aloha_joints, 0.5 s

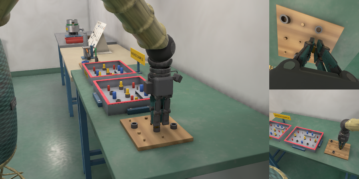R joints 138 28 36 113 -55 -56 44, 676 -138 55, 0 0 -100, 15 -99 0, 11. Torso joints 482. Camera 480 -945 428, 14 94 -31, 99 -15 -2
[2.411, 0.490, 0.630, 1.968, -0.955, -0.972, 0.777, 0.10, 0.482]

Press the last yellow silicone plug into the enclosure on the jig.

[2.455, 0.430, 0.712, 1.963, -0.876, -1.024, 0.825, 0.07, 0.483]
